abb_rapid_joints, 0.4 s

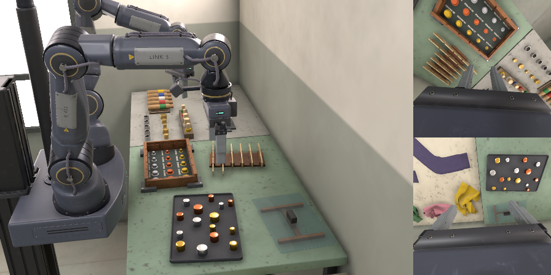R joints -1 10 -10 77 -18 89 -10, 427 -369 364, 0 0 -100, 0 100 0, 110. L joints 9 7 8 104 -23 71 42, 391 290 264, -1 0 -100, -58 81 1, 35. Torso joints 577. Base. Camera 291 -1314 840, 11 90 -43, 99 -13 -3
T_ROB_R: MoveAbsJ [-0.7,9.9,-10.5,77.4,-18.0,89.4,-9.9], vmax, fine, tool0;
T_ROB_R: g_MoveTo 110.0;
T_ROB_L: MoveAbsJ [9.3,6.6,8.1,103.9,-22.5,70.9,42.1], vmax, fine, tool0;
T_ROB_L: g_MoveTo 34.6;
Set_torso [577.2];
Set_base [0.0,0.0,0.0];

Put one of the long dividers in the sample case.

T_ROB_L: MoveAbsJ [6.1,18.9,5.5,103.0,-25.5,60.6,66.3], vmax, fine, tool0;
T_ROB_L: g_MoveTo 19.2;
Set_base [-0.1,0.1,0.0];
